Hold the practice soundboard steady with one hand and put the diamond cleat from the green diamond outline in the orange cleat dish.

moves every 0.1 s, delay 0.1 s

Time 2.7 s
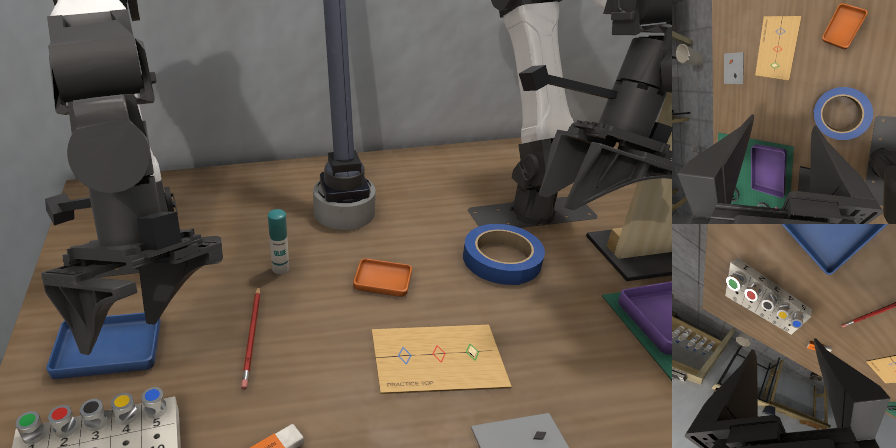C535 R445606354510593464556525579075 L564597400468589467494533594075

hold
R506494498497500500500 L495499488493505499500
R515486495493499500500 L488498470483513497497
R531478493486496499500 L479494455469523495500
R549471492479492498495 L470489445455533493492
R565464490470487495500 L467489446448537492500
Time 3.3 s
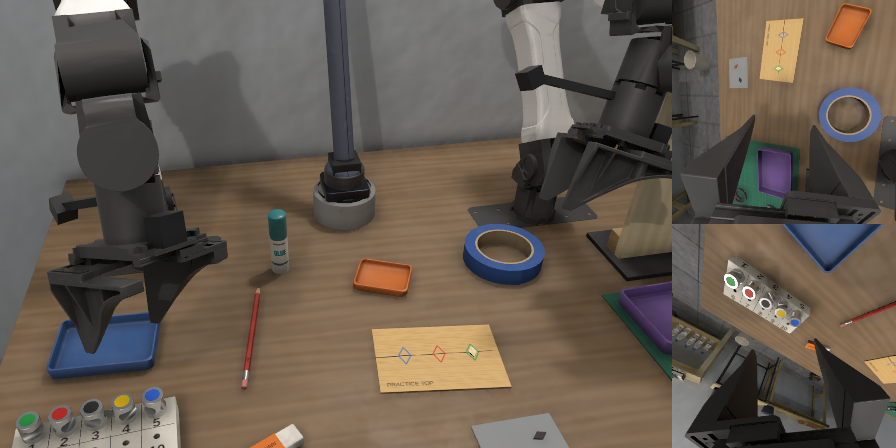C535 R447606354510593464554526580075 L562596397467587463501539592072

R575458490463483491485 L467489451444538490492
R579460493459478489500 L472492458444536485500
R578466498457475489488 L477497464446532480492
R576474503459471491500 L482505470451530473500
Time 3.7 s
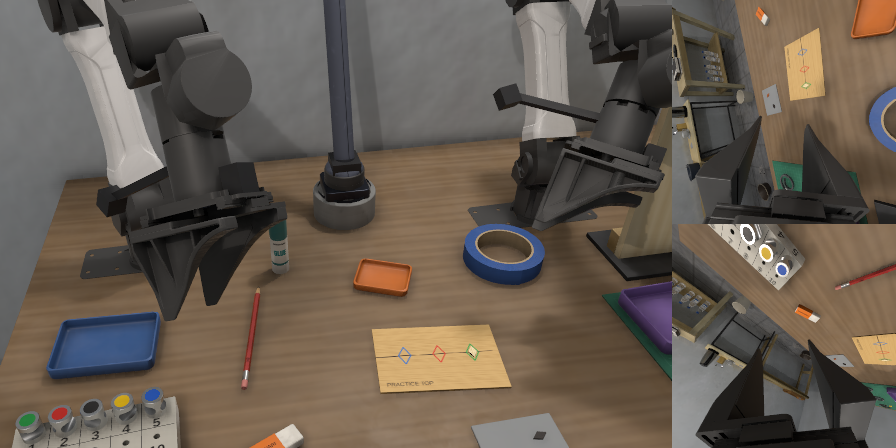C535 R468596354526578443539546580050 L553597385457570442531571563048

R575479508461467493487 L485516474458528468492
R575490512466461497500 L489522478466527461500
R576505518473456503486 L493524480473527455492
R576513521479452508500 L496527484481528450500
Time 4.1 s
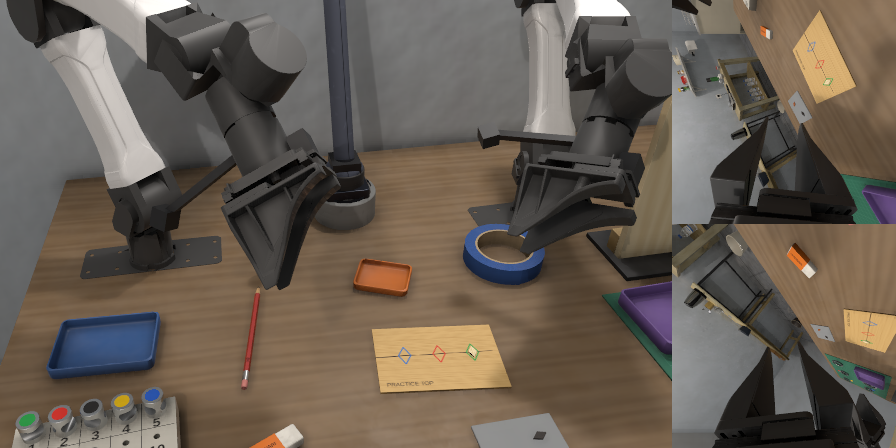C535 R485595358545561435522563575035 L548600381454558433555578530040

R575516522483450512487 L499531490489530447492
R572521521485449514500 L500527492494532446500
R566526520484448513494 L501522491498535446496
R558528515481450510500 L499521490499536448500
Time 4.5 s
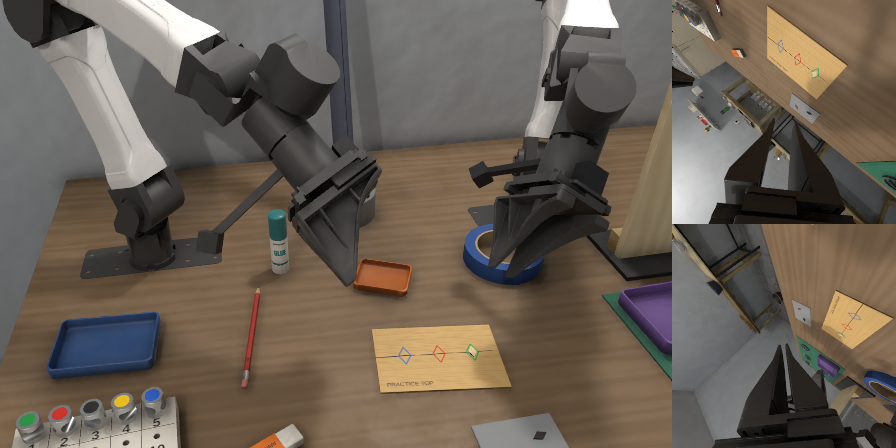C535 R505600364564558450484574565000 L544608378462567437588548498020

R551528509478453504500 L498524488500537451500
R538535506479460501500 L496530488499536458500
R522544504484470500500 L495535490498532466500
R509545502489480500500 L496536493498524476500
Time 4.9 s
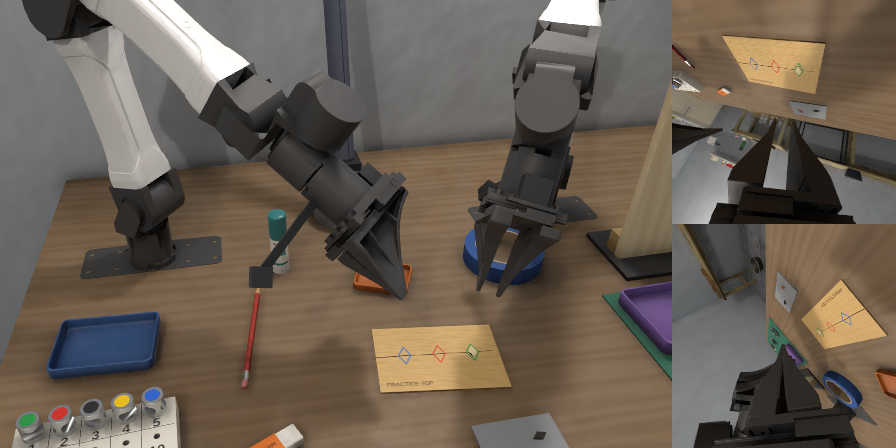C535 R516608366574558466460579547000 L541613375471578445595516473020

R500542501494489501500 L496534496499515486500
R497533502498494502500 L497527497
R497524502499497502500 L500523499499504496500
R498517501500498501500 L502520503501502497500
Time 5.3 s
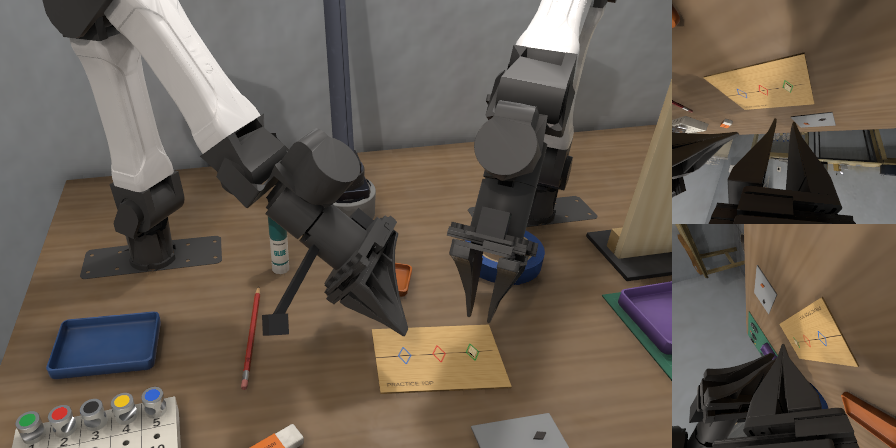C535 R516622367576560474450579536000 L539622374476583450590500456020

R498512501500499501500 L502516503
R498511501 L501511502
hold
L501508501
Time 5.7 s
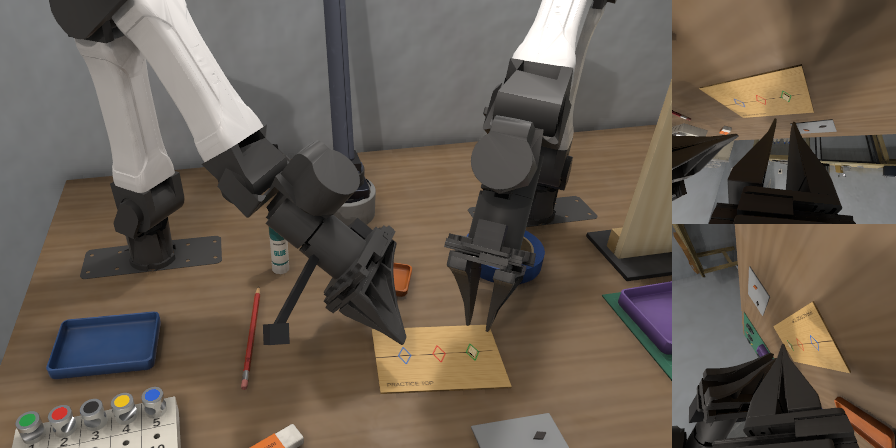C535 R516624367576560474449579536000 L540625375476584451590500455020

hold
hold
R498508501502499500500 L499506498501500500500
R498511500504500498500 L495504493501499502500
R498515498505500497500 L494508492502498504500
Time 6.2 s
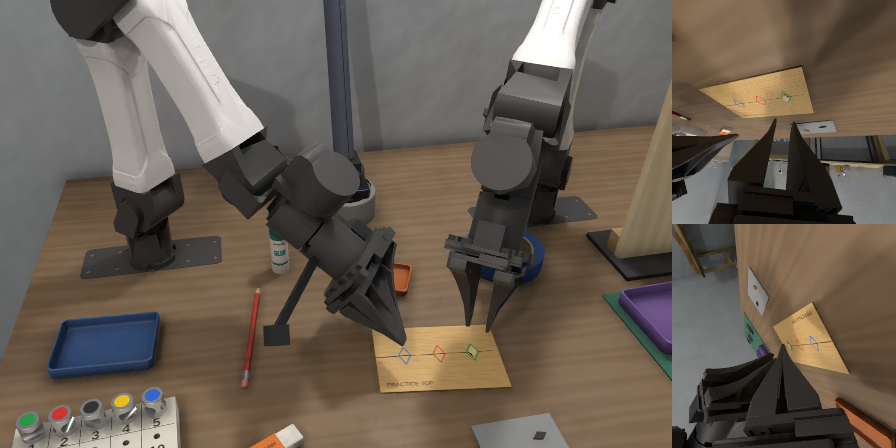C535 R516625367576560475450579536000 L540625375476584451590500456020

R498520495505501497500 L494515492
R497524495 L494518493502498504500
R496527497 L495519493
R495528500503501499500 L498520496
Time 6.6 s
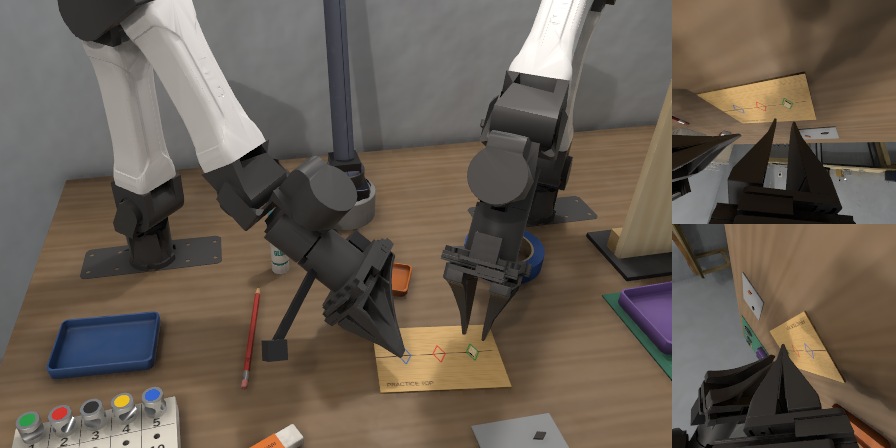C535 R515629366576560475451578538000 L539628374476585453590501456020

R493529503504501501500 L501522499501499501500
R488532508506501505500 L502522503502499501500
R482536512509501508500 L503520504503499500500
R477539517511502511500 L503517505503499500500
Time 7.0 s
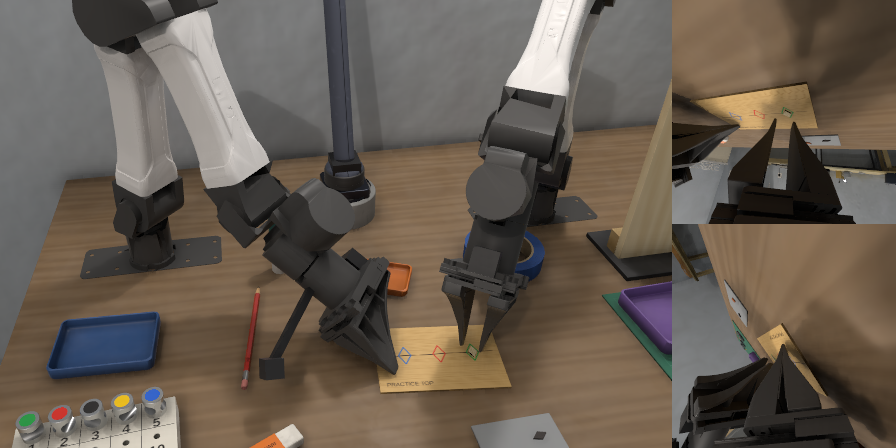C535 R514635366575562477449576540000 L539632374475585453590502456020

R470546522514502515500 L503514506503499500500
R467549524516502516500 L503511505503499500500
L503510505
hold
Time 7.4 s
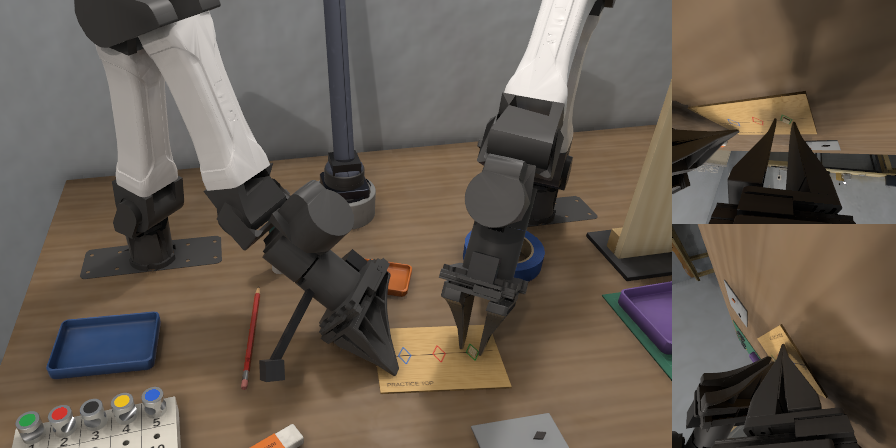C535 R514636366575562476449577540000 L539634374476585454590502456020

hold
L503510505503499500497
hold
L503510506503499500497
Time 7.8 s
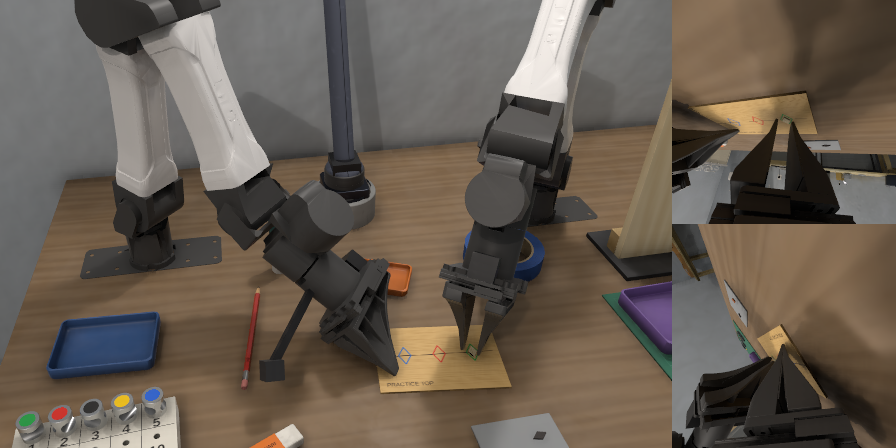C535 R514636366575562476449577540000 L539634374476585454590502456017

hold
L503510506504499500497
hold
L503510506504499500497
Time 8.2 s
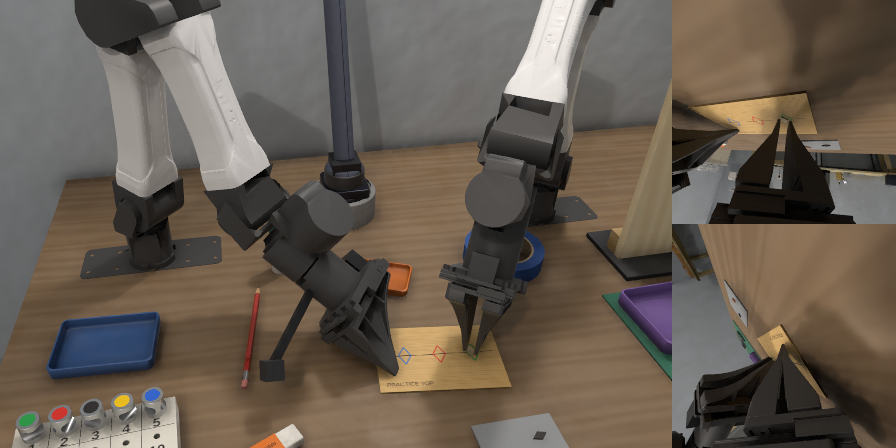C535 R514636366575562476449577540000 L539634374475585454590502456011

hold
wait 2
L503507505
L501496502502499501496
L500483499500499502497
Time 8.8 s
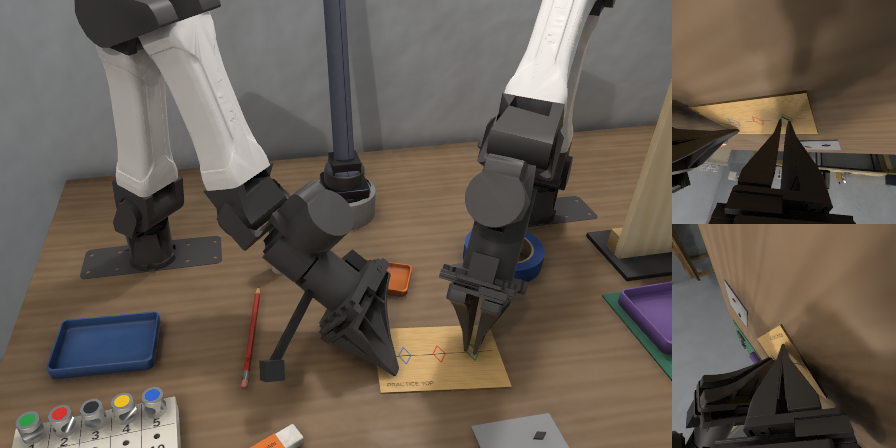C535 R514636366575562476449577540000 L539634374475585454590502456008

L499473498497499502500
L499464498496499503500
L499462499494499504500
L500467501494499504500
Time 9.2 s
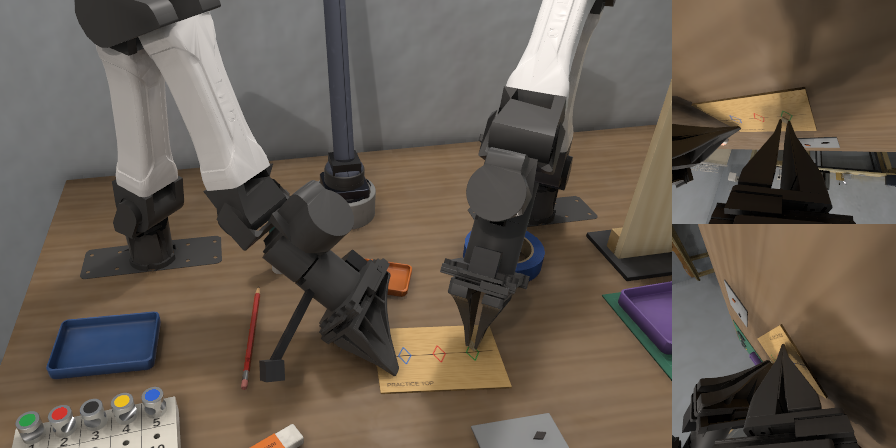C535 R514636366575562476450577540000 L539631375475585453590502456008

L501477503496499503500
L502488505
hold
hold
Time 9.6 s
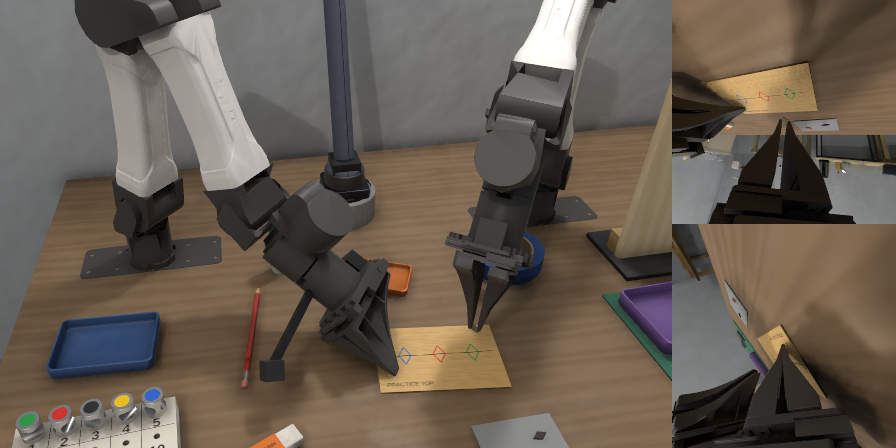C535 R514636366575562476450577540000 L539624374473582449590502456008

L494491511496498502500
L486483517491497503500
L476475525484499507500
L467470532478502510500
L466474537477505512500
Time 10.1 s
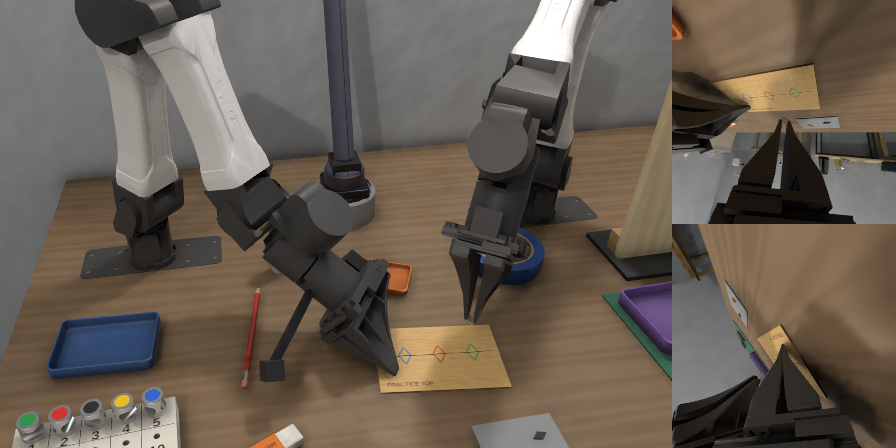C535 R514636366575562476450577540000 L535621379470578445589502455008

L469481542480508511500
L471493550487512507500
L469503556495516502500
L462508552501518500500
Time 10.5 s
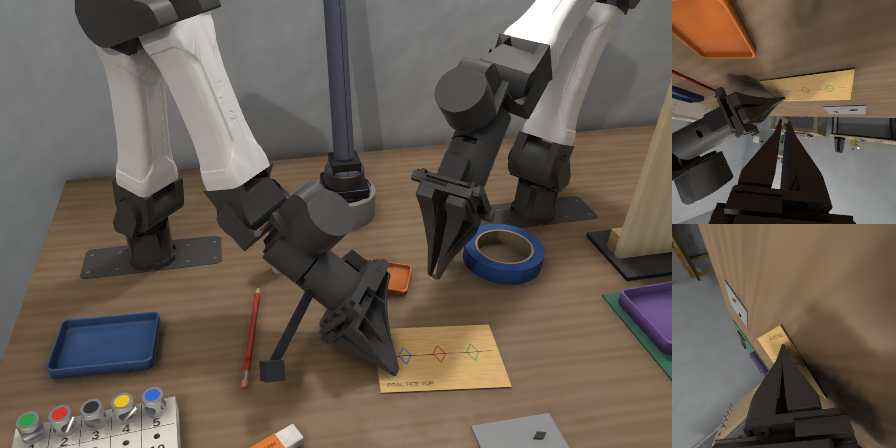C535 R514636366575562476450577540000 L527616390459566437584502446008

L457511543505518499500
L463523532504513499500
L472536521
L481539514501504500500
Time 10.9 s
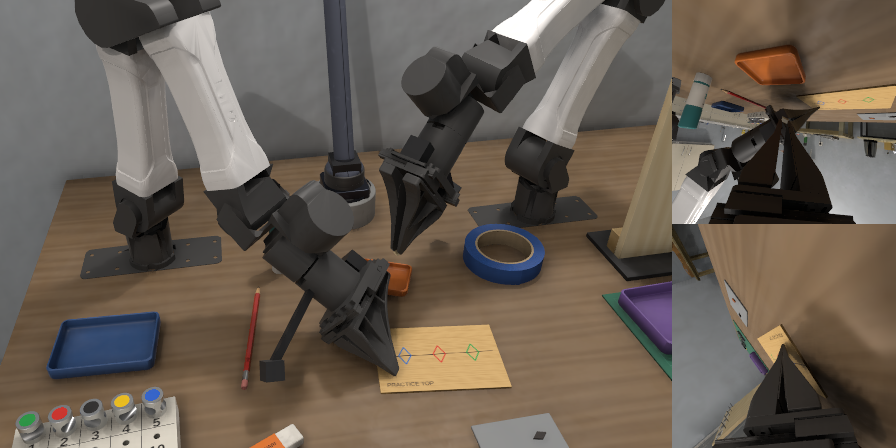C535 R514636366575562476450577540000 L517620405449568448572502431008

L491540510500501500500
L501537507500500498500
L504529505501499498500
L505520503501499498500
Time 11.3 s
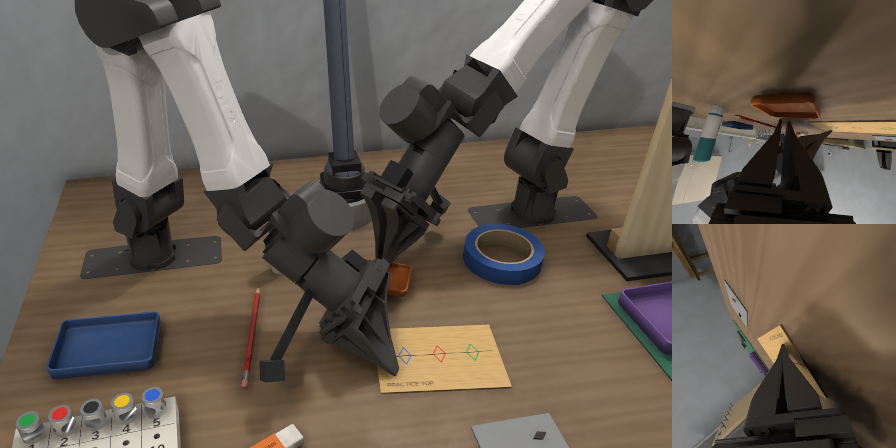C535 R514636366575562476450577540000 L514630409449571451570501429008

L505514503501499498500
L507514505
hold
hold
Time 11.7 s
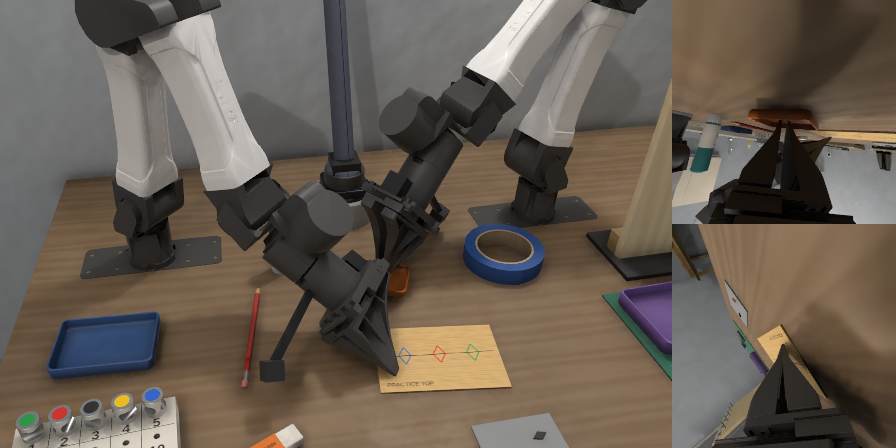C535 R514636366575562476450577540000 L514633409449570451570501429008

L509514506502499496509
hold
hold
hold
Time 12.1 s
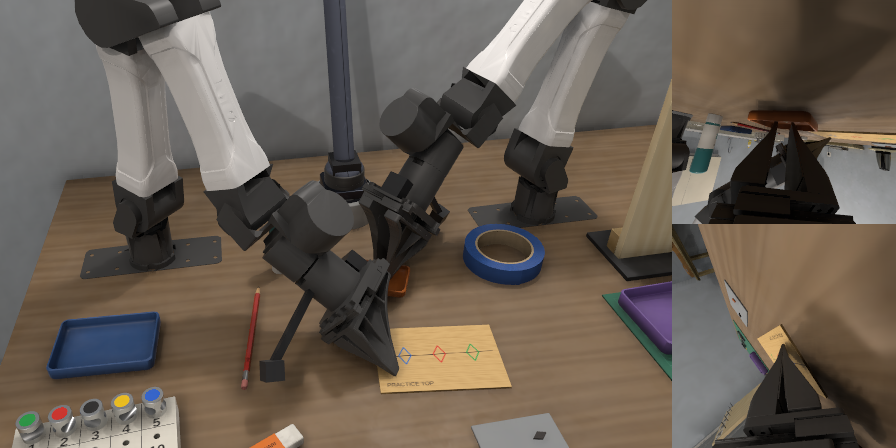C535 R514636366575562476450577540000 L514633409449570450570501429017

R476532518513502512500 L506505505502500497500
R491504508507502504500 L502493502501500498500
R497484503505502500500 L501481502500499499500
R495474504 L504470503
R490465506503500501500 L507457505498499501500
R485457508500498500500 L510445508495498504500
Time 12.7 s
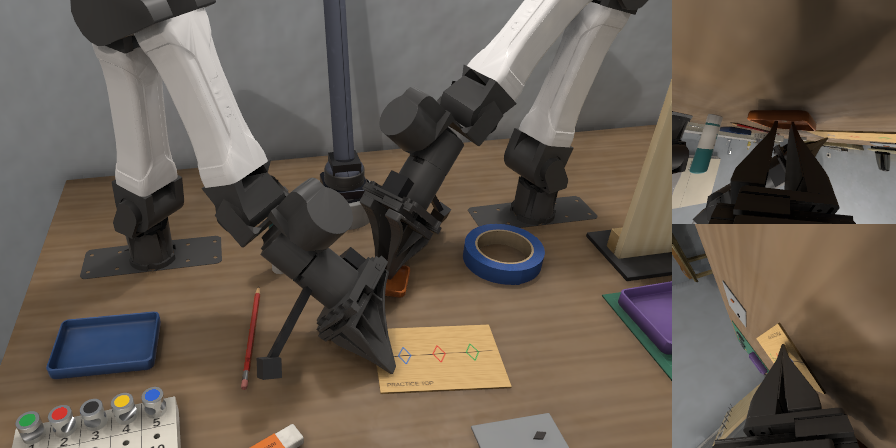C535 R513635367574563477449575542000 L515632409450571451570501429017

R480454509499497499516 L517447514493498505529
R475458510498497499500 L525460520494498503500
R475466510499498499540 L526473521495499502540
R478476509499498500540 L523484517496499501529
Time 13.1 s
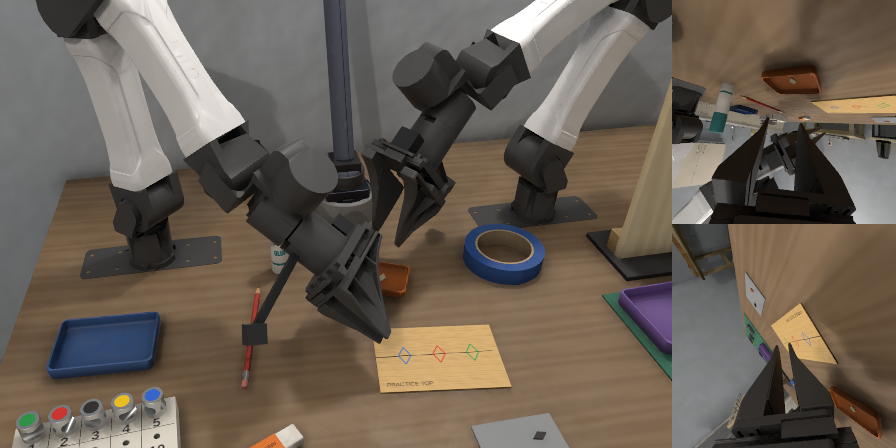C535 R510622368577559476452578540016 L516617411444563447570502428046

R483488508500498501537 L518492513498498500500
hold
R490505506
hold
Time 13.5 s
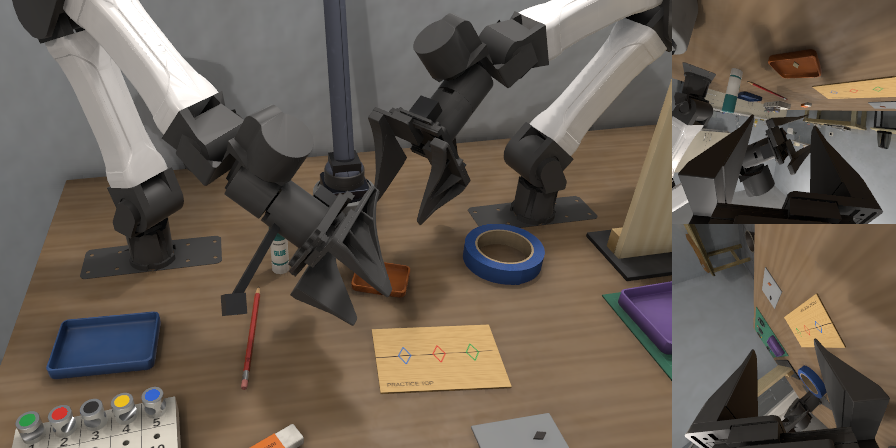C535 R506613369579556475455581537074 L520610415440558445569502428075

hold
hold
hold
hold
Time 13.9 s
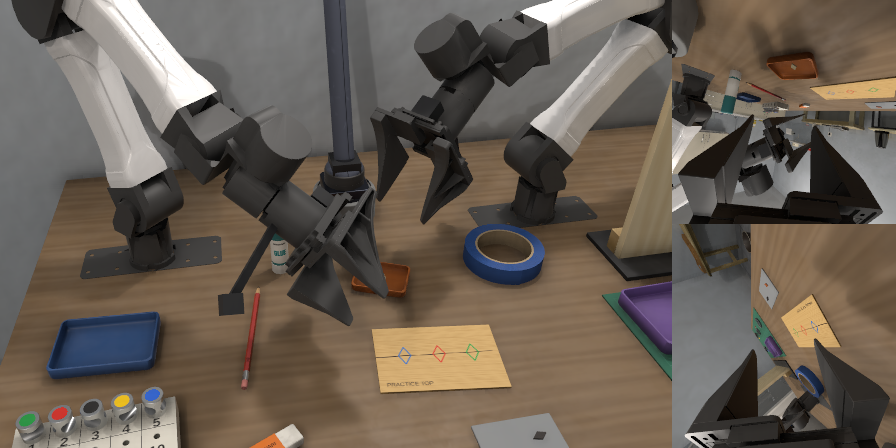C535 R505614369578557475453580538074 L520610415442559444570502429075

hold
hold
hold
hold
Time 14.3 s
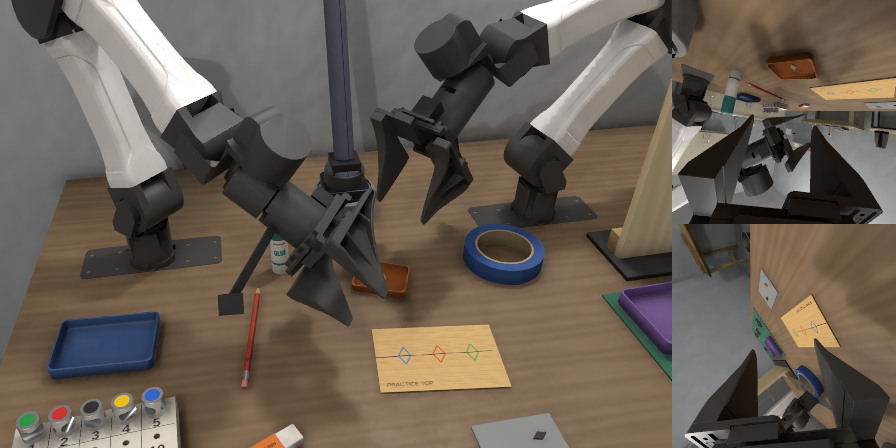C535 R505614369578558475453580538074 L521610415442559444570502429075

hold
hold
hold
hold
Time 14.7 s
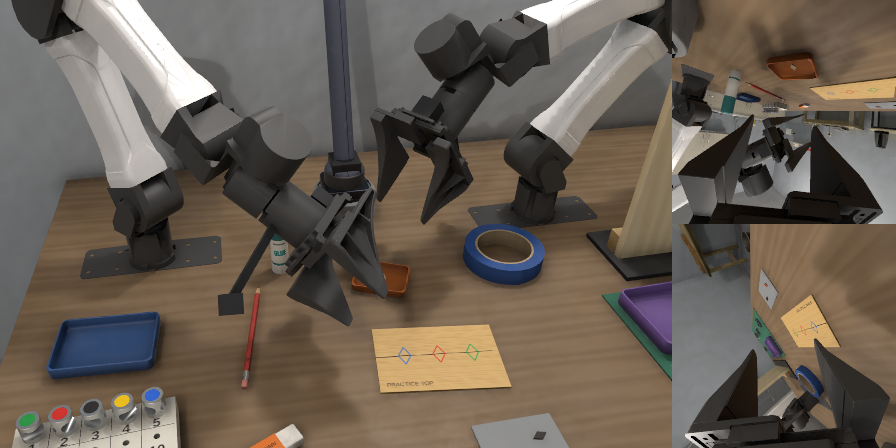C535 R505614369578558475453580538074 L521610415442559444570502429075

done
